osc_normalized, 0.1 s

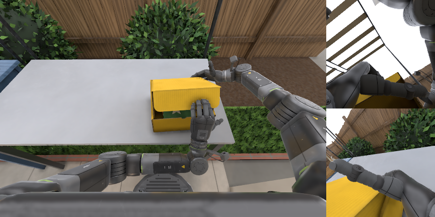R 590 -182 127, -36 82 -44, 93 33 -16, 75, tips 123 5 34, 21 95 127, 5 96 127, -12 95 122, -31 95 107. L 367 -160 238, 99 -9 7, 7 1 -100, 51, tips 97 16 86, 22 -49 125, 4 -53 125, -12 -51 121, -28 -49 109. Base. Head 0 54. Camera 72 -3 632, 57 0 -82, 0 -100 0

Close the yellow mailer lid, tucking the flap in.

[0.000, 0.000, 0.000, 0.000, 0.000, 0.000, -0.56, 0.000, 0.000, 0.000, 0.002, 0.029, -0.005, -0.005, 0.016, -0.005, -0.001, 0.007, -0.004, 0.013, 0.004, -0.004, 0.004, -0.001, -0.009, -0.004, 0.032, 0.017, -0.02, 0.001, -0.011, 0.004, 0.001, -0.006, 0.001, 0.000, 0.000, 0.000, 0.000, 0.000, 0.000, 0.000, 0.000, 0.000, 0.000, 0.000, 0.000, 0.000, 0.000]
